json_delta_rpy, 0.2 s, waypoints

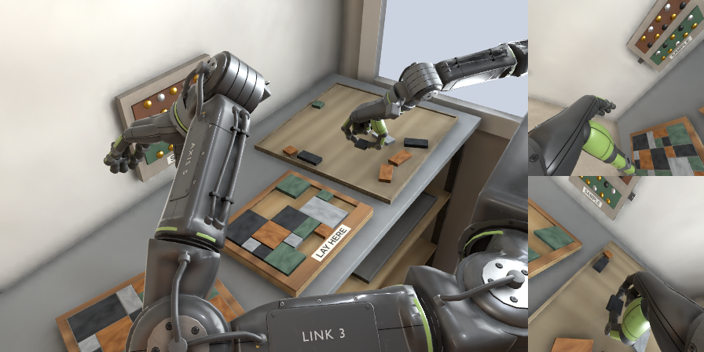R 432 -282 50, 4 2 -100, 100 4 4, 14, tips 17 26 107, 17 66 108, 7 45 63, -10 42 56, -22 42 51. L 513 258 275, 14 30 -94, -99 0 -15, 96, tips 15 12 123, 21 -106 124, 4 -106 125, -13 -107 122, -28 -104 102. Base. Camera 45 570 701, 50 -60 -63, -80 -60 -5

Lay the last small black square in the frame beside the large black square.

{"right": {"position": {"x": 12.6, "y": 55.4, "z": -0.2}, "rotation": {"roll": 0.0, "pitch": 0.2, "yaw": -1.0}, "grip": 0.00, "thumb": {"thumb_x": 0.0, "thumb_y": 7.0, "thumb_z": -4.0}, "index": {"index_x": 1.2, "index_y": -7.1, "index_z": -3.1}, "middle": {"middle_x": 0.0, "middle_y": -0.7, "middle_z": -0.4}, "ring": {"ring_x": -0.1, "ring_y": 1.9, "ring_z": -0.9}, "little": {"little_x": 0.4, "little_y": 0.0, "little_z": -0.2}}, "left": {"position": {"x": 0.0, "y": 0.4, "z": -0.3}, "rotation": {"roll": -0.1, "pitch": 0.0, "yaw": 0.0}}, "base": {"forward": 0.1, "left": 0.2, "turn_left": 0.0}}
